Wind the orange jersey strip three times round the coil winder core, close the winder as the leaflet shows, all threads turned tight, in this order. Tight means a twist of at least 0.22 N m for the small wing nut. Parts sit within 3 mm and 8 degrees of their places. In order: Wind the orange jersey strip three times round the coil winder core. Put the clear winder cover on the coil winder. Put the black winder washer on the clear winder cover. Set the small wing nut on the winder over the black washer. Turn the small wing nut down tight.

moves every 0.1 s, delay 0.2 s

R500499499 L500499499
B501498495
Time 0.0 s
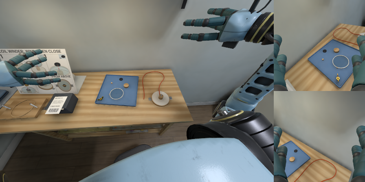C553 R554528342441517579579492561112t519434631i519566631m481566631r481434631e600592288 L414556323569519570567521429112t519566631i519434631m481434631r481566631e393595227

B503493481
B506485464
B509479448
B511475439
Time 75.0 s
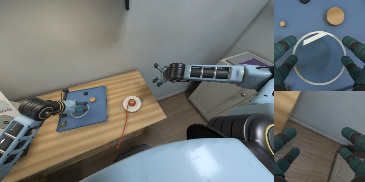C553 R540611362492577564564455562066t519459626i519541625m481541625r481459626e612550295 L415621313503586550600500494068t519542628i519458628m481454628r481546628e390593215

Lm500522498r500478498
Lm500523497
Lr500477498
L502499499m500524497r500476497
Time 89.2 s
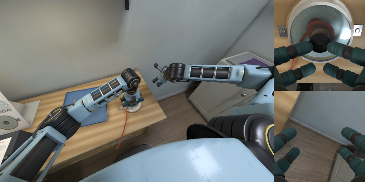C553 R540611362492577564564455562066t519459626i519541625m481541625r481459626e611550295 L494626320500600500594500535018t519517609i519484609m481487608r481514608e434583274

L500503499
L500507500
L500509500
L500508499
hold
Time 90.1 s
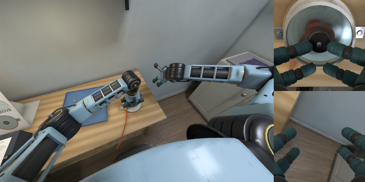C553 R540611362492577564564455562066t519459626i519541625m481541625r481459626e611550295 L495629321500600500594500535018t519517609i519483609m481487608r481513608e435583274

Lm500499500
Li500501499
Lt500500499i500500501m500501500r500499500
Lt500502500i500498500m500498500r500502500
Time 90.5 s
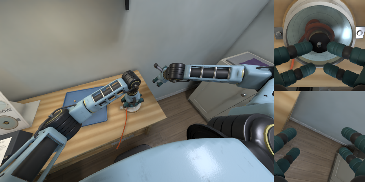C553 R540611362492577564564455562066t519459626i519541625m481541625r481459626e612550295 L495630321500600500594500535018t519517609i519483609m481487608r481514608e435583274

Lt500505500i500496500m500496500r500504500
Lt500508502i500491501m500489501r500511501
Lt500506501
Lm500492501r500507501
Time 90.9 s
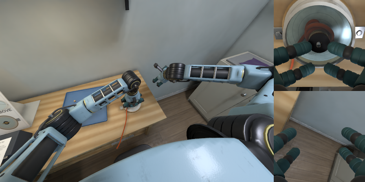C553 R540611362492577564564455562066t519459626i519541625m481541625r481459626e611550295 L495630321500600500594500535021t519519609i519482609m481485608r481516608e435583274

Lt500502500i500498500m500496501
Lt500501500
hold
L500497499
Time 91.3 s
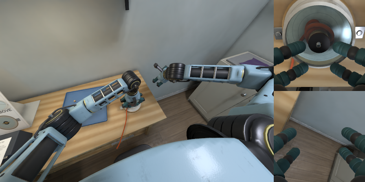C553 R540611362492577564564455562066t519459626i519541625m481541625r481459626e611550295 L495630321500600500594500535035t519526610i519474610m481475610r481525609e435584274

L500493499
L500488499
L499484499
L499484499
hold
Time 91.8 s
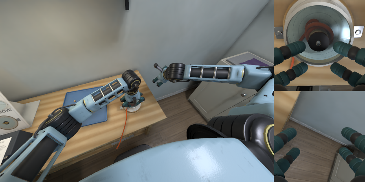C553 R540611362492577564564455562066t519459626i519541625m481541625r481459626e611550295 L495628321500600500594500535035t519526610i519474610m481475610r481525609e435583274

hold
hold
hold
hold
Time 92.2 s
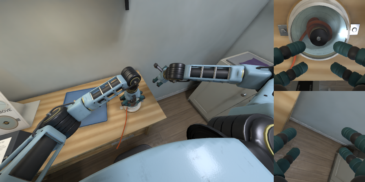C553 R540611362492577564564455562066t519459626i519541625m481541625r481459626e611550295 L495624321500600500594500535035t519526610i519474610m481475610r481525609e435581275

L490499495499503501500t500490499i500510499m500509499r500495500
L480499492498506502500e482493500
L465500488496510502500t500495499i500506499m500506499e466487498
L453500485495513503500t500498500i500503500m500504500r500495500e458484496
L443500482494516503500t500499499i500502499m500502499r500498499e452481492
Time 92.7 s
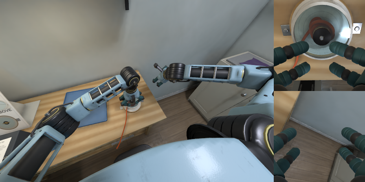C553 R540611362492577564564455562066t519459626i519541625m481541625r481459626e611550295 L492624320499600500595501532022t519518609i519481610m481480609r481522609e432581274

L438499479492517504500t500495497i500506496m500506496r500494496e450480488
L435500478491518504500t500498499i500503499m500502499r500497499
L433500477491519504500t500497498i500506497m500506497r500494497e453482480
L433500477490519503500t500502502i500498502m500498502r500500502e455479478
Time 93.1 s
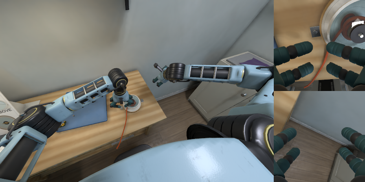C553 R540611362492577564564455562066t519459626i519541625m481541625r481459626e612550295 L476624315495600495598506517015t519515608i519485608m481485608r481518608e418576272

L432499477490519503500i500497502
L432500477490519502500
L432500478490519502500
L433500478489519502500
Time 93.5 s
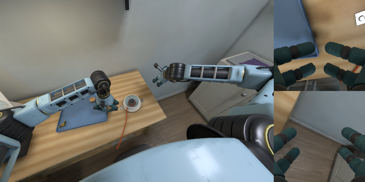C553 R540610362492577564564455562066t519459626i519541625m481541625r481459626e612550295 L455624308490599487599510495013t519515608i519486608m481486608r481515608e403570265

L433500478489519501500
L433500477489519501500
L432500477489518501500
L432500477489518501500
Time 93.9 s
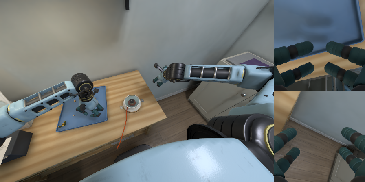C553 R540610362492577564564455562066t519459626i519541625m481541625r481459626e612550295 L434624301485597479596510474015t519516609i519484609m481484609r481516609e392566255

L433500478489518500500
L438501479489517500500
L444503481490515500500
L455508485493511500500
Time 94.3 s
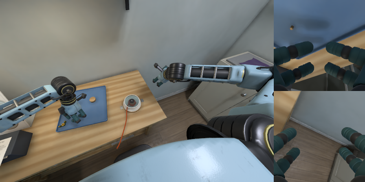C553 R540610362492577564564455562066t519459626i519541625m481541625r481459626e612550295 L413624294480594472589505454015t519516609i519484609m481484609r481516609e384563245

L467512488
L480511492
hold
L497503498
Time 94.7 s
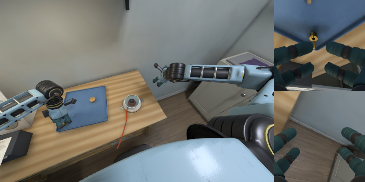C553 R540610362492577564564455562066t519459626i519541625m481541625r481459626e612550295 L397627289476591466581500442015t519516609i519484609m481484609r481516609e381562238

hold
hold
hold
L500504500500498500500
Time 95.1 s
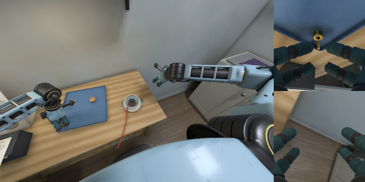C553 R540610362492577564564455562066t519459626i519541625m481541625r481459626e612550295 L394628288476591466581500441015t519516609i519484609m481484609r481516609e381562237

L499509500500496500500
L499513501
L499515500500497500500
L499514500
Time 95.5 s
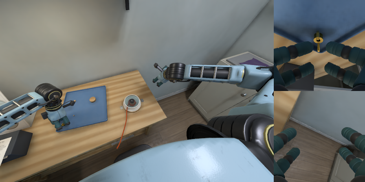C553 R540610362492577564564455562066t519459626i519541625m481541625r481459626e612550295 L394630288476591465582500443015t519516609i519484609m481484609r481516609e381563237

L499512499
L500508499
hold
hold
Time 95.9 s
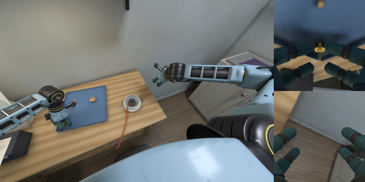C553 R540610362492577564564455562066t519459626i519541625m481541625r481459626e612550295 L394635288477591465583500445015t519516609i519484609m481484609r481516609e382564238

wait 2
Lt500495500i500505500m500505500r500495500
hold
Lt500495500i500505500m500505500r500495500
Lt500495500i500505500m500505500r500495500
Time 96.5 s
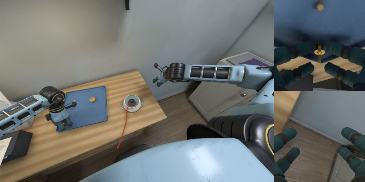C553 R540610362492577564564455562066t519459626i519541625m481541625r481459626e612550295 L394635288477591465583500445014t519515609i519485609m481485609r481515609e382565238

Lt500495500i500505500m500505500r500495500
Lt500495500i500505500m500505500r500495500
Lt500499500i500501500m500503500r500497500
Lt500498498i500503497m500501498r500498498
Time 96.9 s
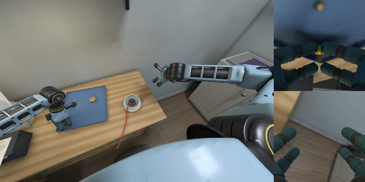C553 R540610362492577564564455562066t519459626i519541625m481541625r481459626e612550295 L394635288477591465583500445001t519508609i519491609m481491609r481509609e382565238

Lt500497496i500506495m500504496r500496496
Lt500495496i500508494m500505495r500494495
L501499501
L503499504m500505496
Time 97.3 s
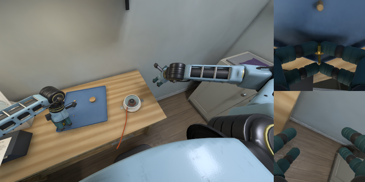C553 R540610362492577564564455562066t519459626i519541625m481541625r481459626e612550295 L394635288477591465583500445000t519508609i519492609m481493608r481506608e382565238

L506499508m500505497
L509499511
L510500513
L511500513
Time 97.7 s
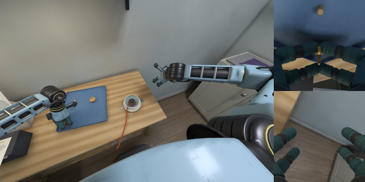C553 R540610362492577564564455562066t519459626i519541625m481541625r481459626e612550295 L395635290477591465583500445000t519507609i519492609m481494607r481506608e382565239

L508500510
L505499506
hold
hold
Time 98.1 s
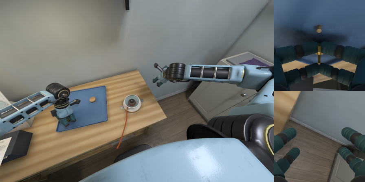C553 R540610362492577564564455562066t519459626i519541625m481541625r481459626e612550295 L398635294477591465583500445000t519507609i519492609m481494608r481506608e384566244

hold
Lt500497498i500506496m500504497r500496497
L500500499t500499499i500502499m500501499r500499499
Lt500501500i500499500m500499500r500501500
Lt500503500i500497500m500497500r500503500
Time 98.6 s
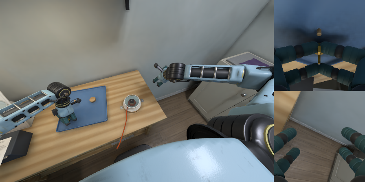C553 R540610362492577564564455562066t519459626i519541625m481541625r481459626e612550295 L398635295477591465583500445000t519507609i519492609m481494608r481506608e385566245

Lt500505500i500495500m500495500r500505500
Lt500508499i500492499m500493500r500508500
Lt500506500i500494500m500493501r500507501
Lt500503500i500497500
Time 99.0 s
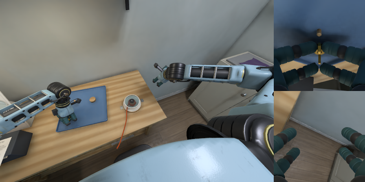C553 R540610362492577564564455562066t519459626i519541625m481541625r481459626e612550295 L398635295477591465583500445007t519512609i519488609m481490608r481510608e385566244

hold
L500500499
L500500499501500500500r500501500
L500501499504500498500
L501501500508500495500
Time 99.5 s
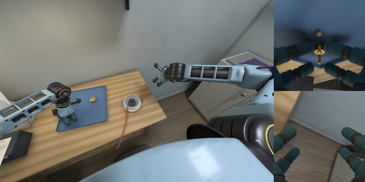C553 R540610362492577564564455562066t519459626i519541625m481541625r481459626e612550295 L398635295477591465583500445016t519516609i519484609m481484609r481515609e385566244

L501502500513500491500
L501502500517500489500
L501503500519500487500
L500503500520500487500
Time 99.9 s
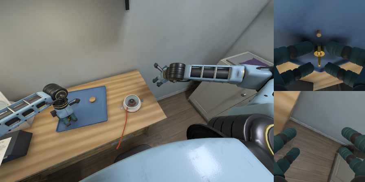C553 R540610362492577564564455562066t519459626i519541625m481541625r481459626e612550295 L399636295482595474583500445016t519516609i519484609m481484609r481516609e383566241

L500502501518500488500
L500502500515500490500
L500501500510500493500
hold
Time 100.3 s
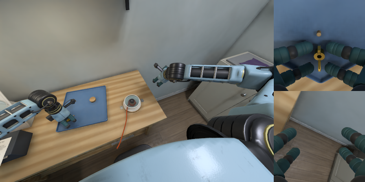C553 R540610362492577564564455562066t519459626i519541625m481541625r481459626e612550295 L399637296495600494583500445016t519516609i519484609m481484609r481516609e379565230

hold
hold
L501499499
hold
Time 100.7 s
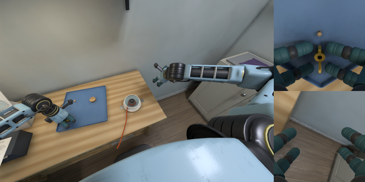C553 R540610362492577564564455562066t519459626i519541625m481541625r481459626e612550295 L399638296500600500583500445016t519516609i519484609m481484609r481516609e378564225

Lt500495500i500505500m500505500r500495500
L500498499
Lt500495500i500505500r500495500
Lt500495500i500505500m500505500r500495500
Lt500495500i500505500m500505500r500495500
Lt500495500i500505500r500495500
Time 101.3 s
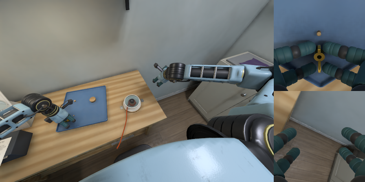C553 R540610362492577564564455562066t519459626i519541625m481541625r481459626e612550295 L399637296500600500583500445007t519511609i519488609m481489609r481512609e378564225

L500497499t500500499i500501500m500500499r500499500
L500492499t500497497i500506495m500505496r500494495
L500485500t500493493i500512489m500511490r500489490
L500478500t500491492i500514487m500514488r500486487
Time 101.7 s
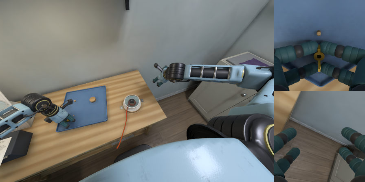C553 R540610362492577564564455562066t519459626i519541625m481541625r481459626e612550295 L399637296500600500583500445001t519508610i519491610m481491609r481508610e378564225

L500478499i500513489r500487489
Lt500492494m500512490r500488490
hold
L501497499
